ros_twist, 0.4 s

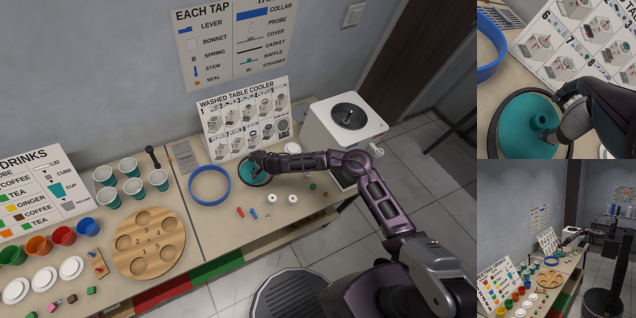R 639 4 56, 8 0 -100, 100 0 8, 46, tips 12 10 104, 20 68 105, 6 69 105, -9 34 55, -18 33 50. Base. Camera 174 317 988, 48 -24 -85, -41 -91 2

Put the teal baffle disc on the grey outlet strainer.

twist: {linear: {x: 0.000, y: 0.002, z: -0.078}, angular: {x: 0.00, y: 0.00, z: 0.00}}
gripper: {position: 0.046}
thumb: {thumb_x: 0.000, thumb_y: 0.000, thumb_z: 0.000}
index: {index_x: 0.000, index_y: 0.000, index_z: 0.000}
middle: {middle_x: 0.000, middle_y: 0.000, middle_z: 0.000}
ring: {ring_x: 0.000, ring_y: 0.000, ring_z: 0.000}
little: {little_x: 0.000, little_y: 0.000, little_z: 0.000}
cmd_vel: {linear: {x: 0.000, y: 0.000}, angular: {z: 0.000}}
